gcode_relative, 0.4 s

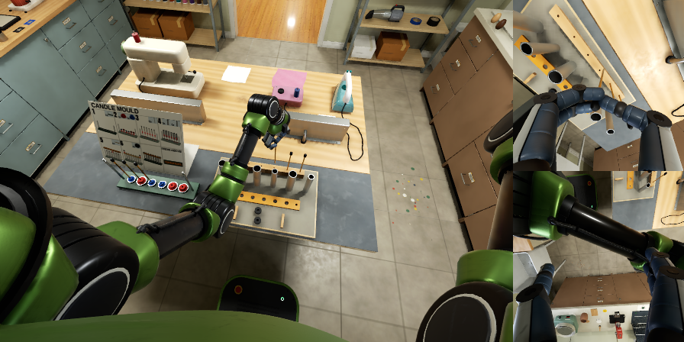R 234 -344 1587, 0 0 -100, 100 0 0, 126, tips 0 -75 146, 12 74 147, -12 74 147. L 650 37 1079, -1 1 -100, 74 -68 -2, 0, tips 0 8 128, 12 -2 128, -12 -12 131. Base. Head 10 59. Camera 102 10 1769, 51 9 -86, 18 -98 0

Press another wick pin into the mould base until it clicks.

T2 G91 G1 X-15.0 Y65.8 Z42.3 A0.0 B-0.2 C0.5 S0.0
